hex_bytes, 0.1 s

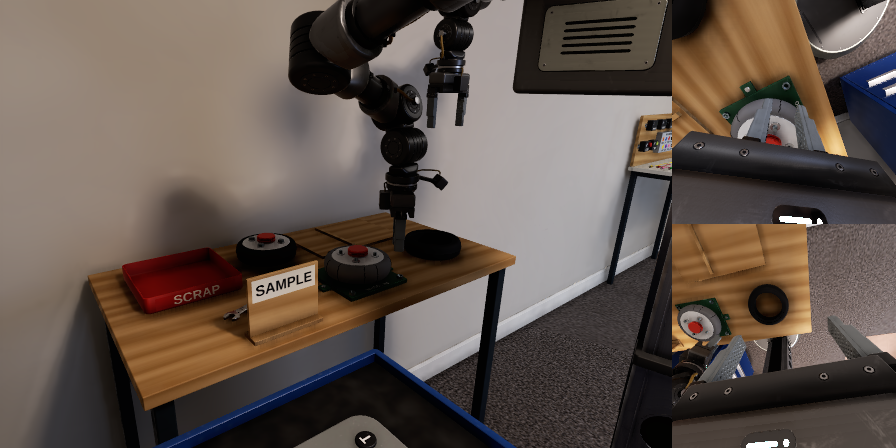R 286 84 1144, 0 100 0, 76 0 65, 110. L 139 321 879, 0 100 0, -6 0 -100, 31. Base. Camera 1255, 0 30 95, 100 -1 0

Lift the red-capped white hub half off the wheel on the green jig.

8008008008008008000007377C98067F480C64D7F5800800800
